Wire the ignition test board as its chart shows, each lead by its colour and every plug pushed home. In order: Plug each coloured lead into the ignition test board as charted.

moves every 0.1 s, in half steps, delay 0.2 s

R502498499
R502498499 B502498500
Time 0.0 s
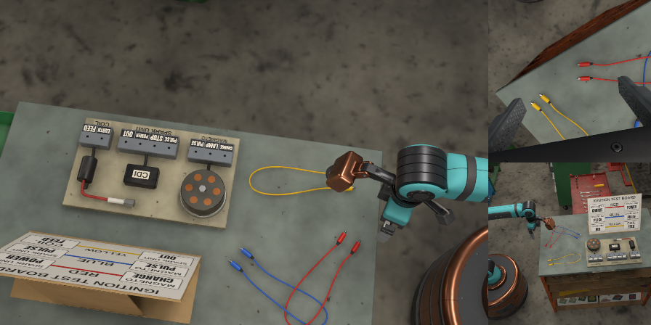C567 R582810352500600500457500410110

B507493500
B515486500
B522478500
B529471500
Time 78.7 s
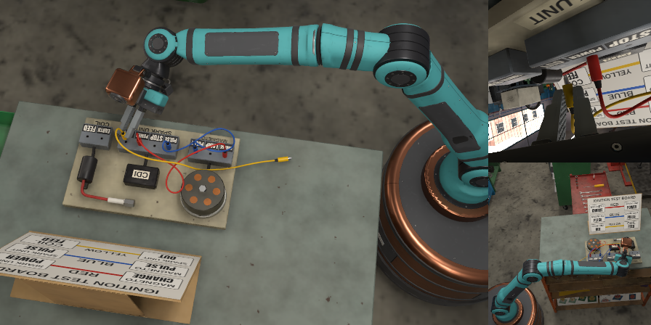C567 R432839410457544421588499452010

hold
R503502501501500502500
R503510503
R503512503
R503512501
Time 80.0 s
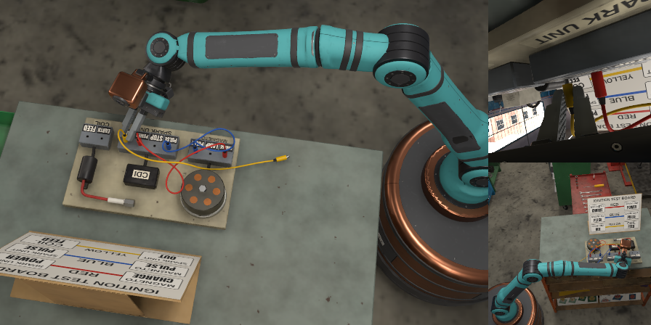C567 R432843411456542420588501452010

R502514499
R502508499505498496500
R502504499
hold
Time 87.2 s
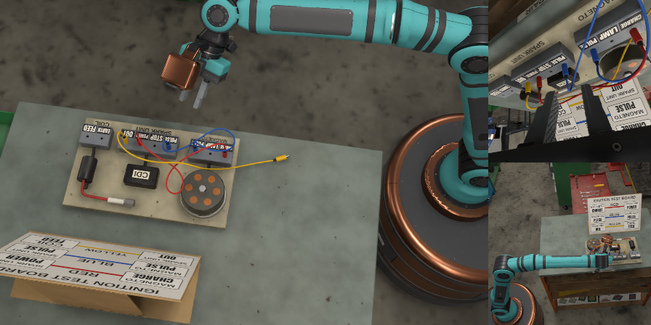C567 R478822423470581450586500448028

R645516436552506467500
R641526431554506466500
R638534428555506464500
R630544429558506460500
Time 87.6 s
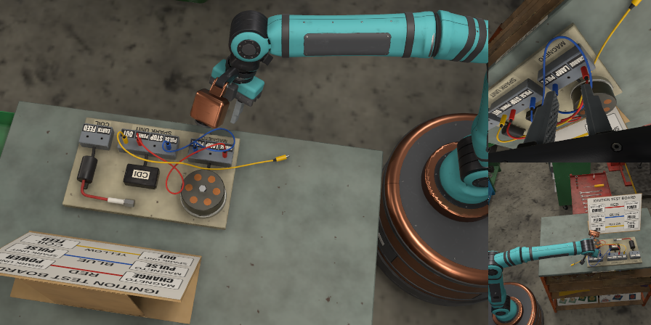C567 R498824415481594471584500446028

R620554432559506458500
R603558442561506457500
R583558454558506460500
R559548469547506466500
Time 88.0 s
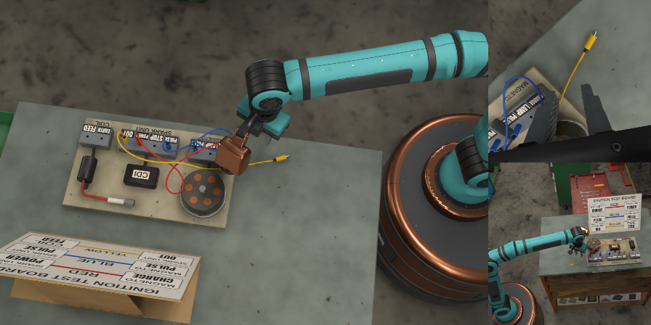C567 R517831404500600501582500443028

R536536483536504475500
hold
R509510497
hold
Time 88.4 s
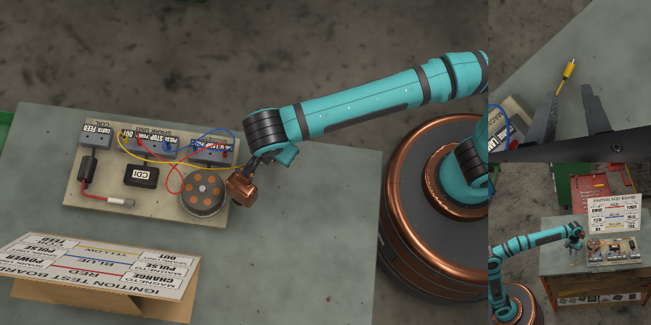C567 R525838400517595525581501441028

hold
hold
hold
hold
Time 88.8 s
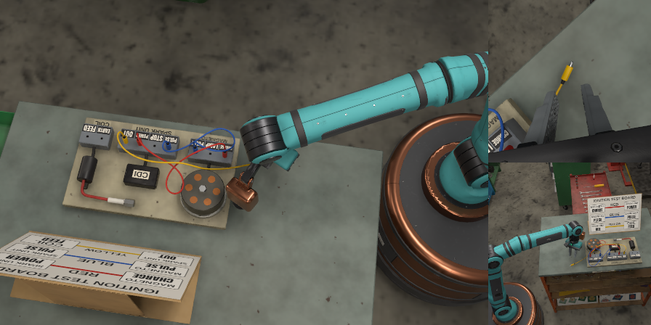C567 R526839399520594527581500441028

hold
R504506505500500500506
R507518508
R510540518
R513558525
R514572529501500497500
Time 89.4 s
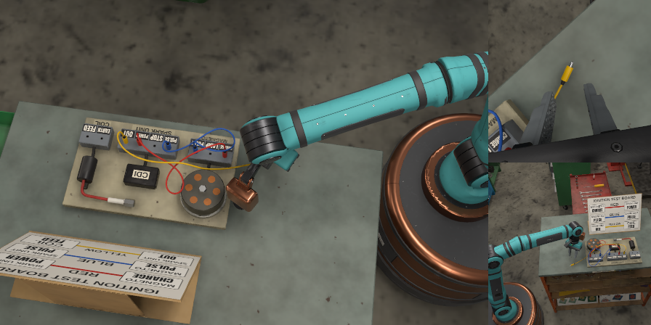C567 R526841400520594527581500441034

R514574527
R514568521
R511556513500498500500
R508540510
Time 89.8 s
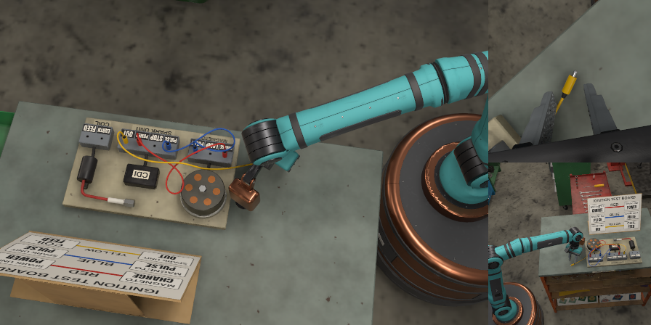C567 R528852404521594528581500441034

R506526506
R504516505
hold
R503504501
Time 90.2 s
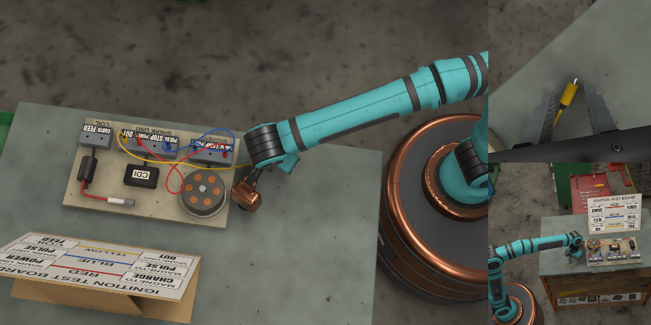C567 R529859405521594528581500441034

hold
R503498501500500500466
hold
hold
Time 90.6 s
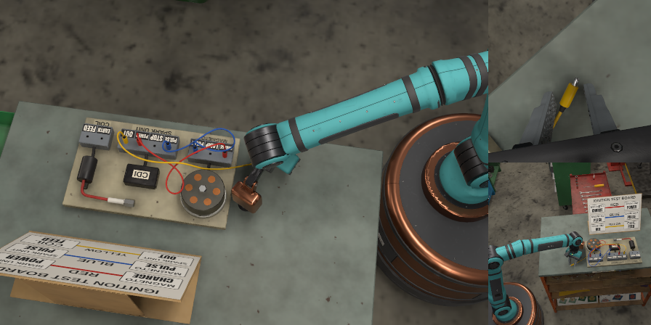C567 R529859405520594528581500441034

hold
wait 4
R500486500498500501500
R497468497495500504500
R488438491488500508500
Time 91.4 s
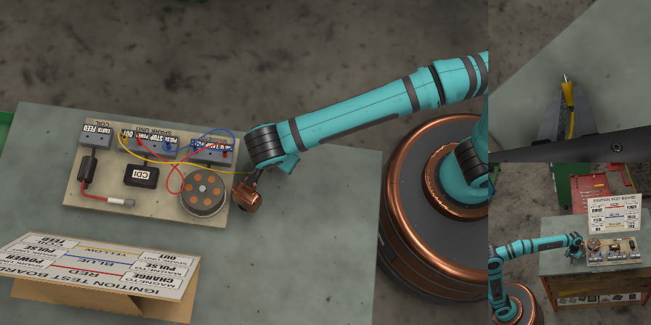C567 R529859405521594528581500441011

R478410486480500516500
R462388477468502524500
R446376468456502532500
R428376458448500538500
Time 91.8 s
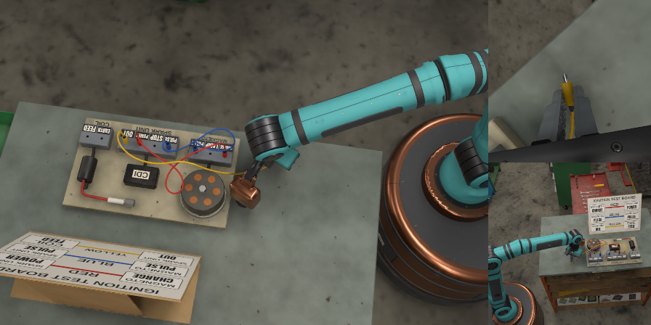C567 R527851404516596522581500441011

R412378450443500542500
R399384449441500542500
R388390446443500543500
R378398448444500541500
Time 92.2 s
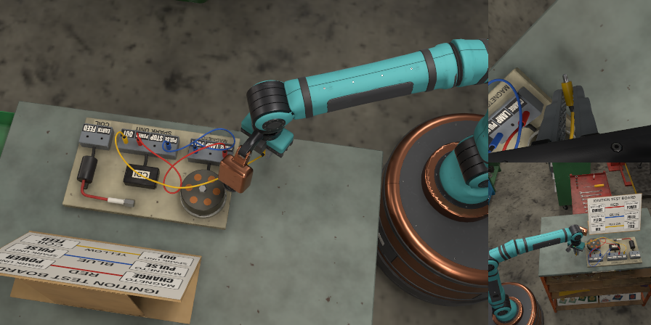C567 R514831396495600492581499441011

R370406451448502540500
R363414455449502537500
R358422463451502536500
R352432472455502535500
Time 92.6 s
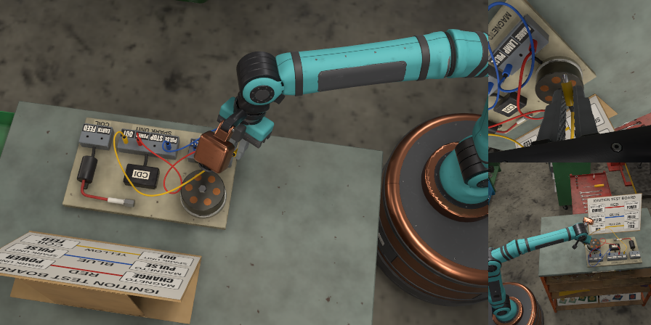C567 R495816389476591466581499441011

R349440481456502532500
R347450493458502532500
R346458504462502530500
R346470521463502528500
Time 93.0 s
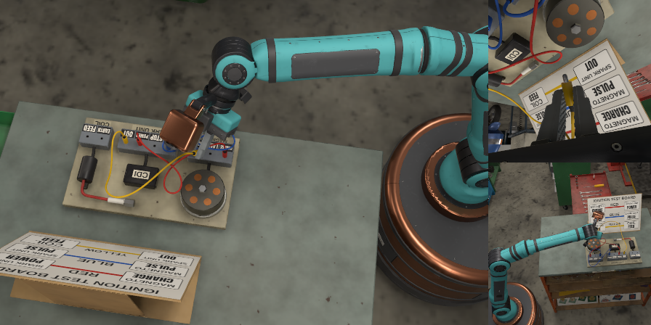C567 R472807385462576447581499441011

R347480531465502527500
R350494545468502524500
R356504553470502523500
R361518564473502520500
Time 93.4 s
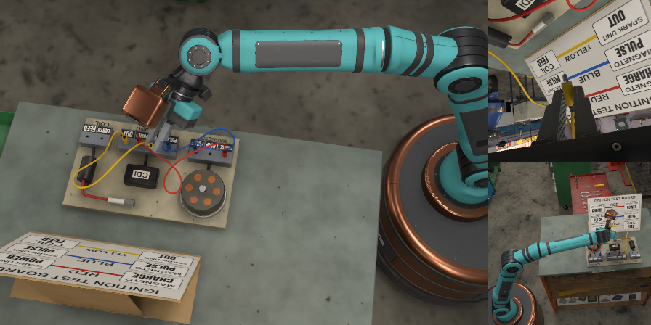C567 R452803388453561436580499440011

R370530571475502519500
R379546577479502518500
R388562578482502515500
R398578577485504512500
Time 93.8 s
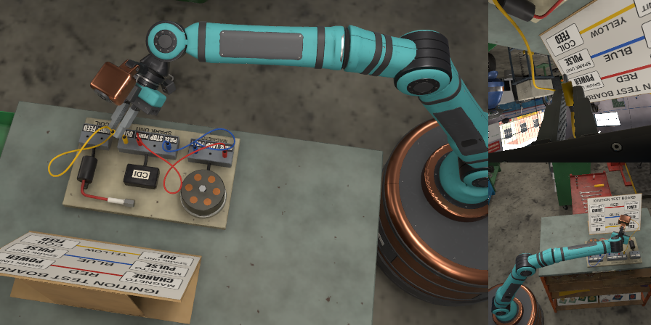C567 R431806397447547429580499440011

R411594572486504509500
R428604561490504508500
R446606551
R463600534495502504500
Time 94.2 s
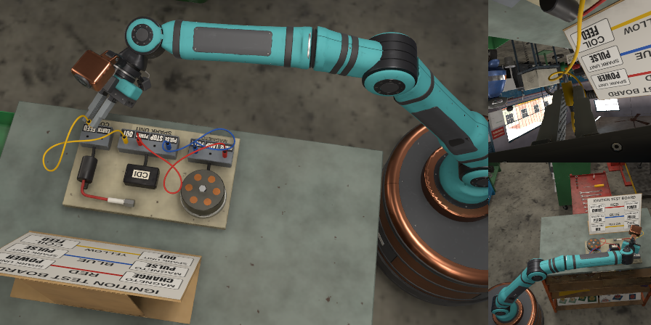C567 R414820409443537427579499439011

R476590523
R488570515
R494550508
hold
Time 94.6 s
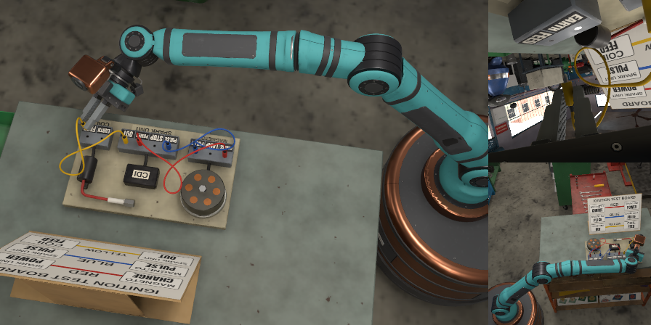C567 R409834414442535426578499438011

R501512502
hold
hold
R503496501
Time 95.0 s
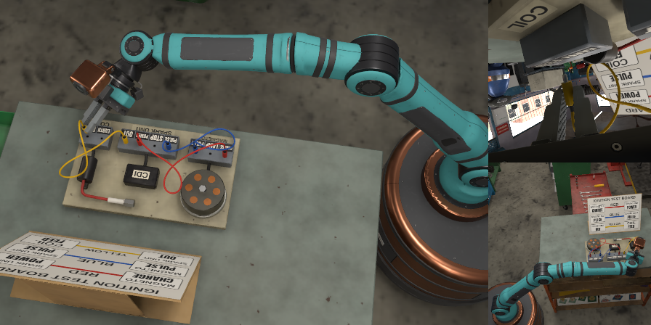C567 R408838414442535426578499438011

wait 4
R503494501
hold
hold
R502502499501500502500
R502510499
R502512499
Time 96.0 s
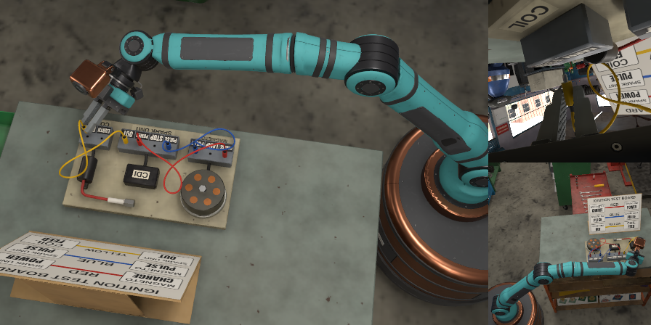C567 R408838414442535426578499438011

R502512499501500502500
R503510501
R503512501
R503516501
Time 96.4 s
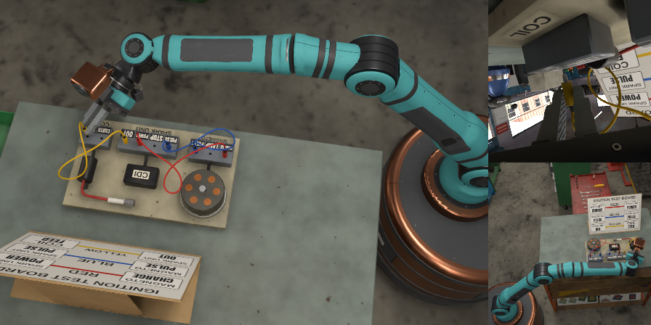C567 R408840414442535426578500438011

R503518501
R503522501
R503528501
hold
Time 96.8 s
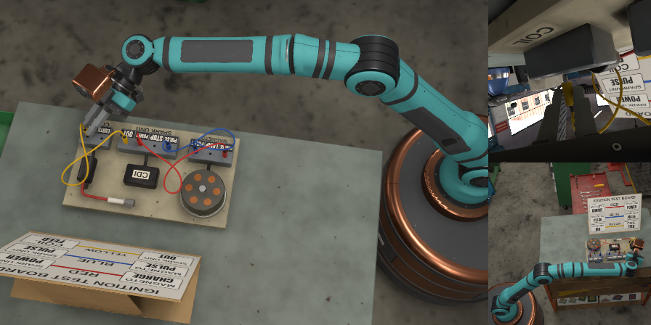C567 R408842414441534426578501438011

hold
R502522499
R502518499
R502514499
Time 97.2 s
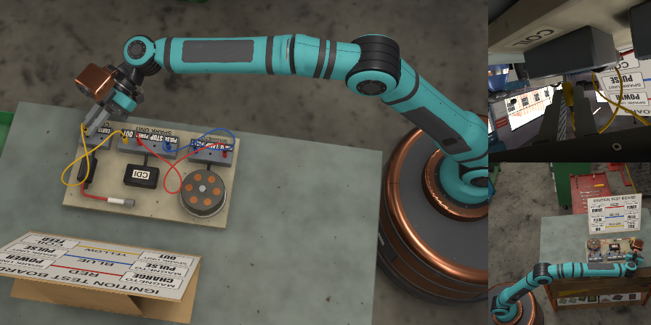C567 R408842414440531426578502438011

R502512499
hold
hold
hold
